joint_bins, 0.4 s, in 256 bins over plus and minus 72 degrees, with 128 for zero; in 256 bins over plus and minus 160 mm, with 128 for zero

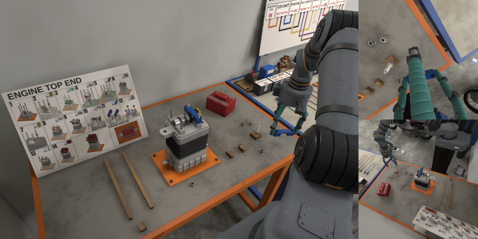R joints 63 -14 54 82 -13 49 -66, 425 -471 64, 1 -1 -100, 7 -100 1, 92. Torso joints 789. Base. Camera 36 242 684, 65 -39 -65, -50 -87 2

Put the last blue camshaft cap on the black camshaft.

131 108 104 150 127 130 112 166 128 128 128 128
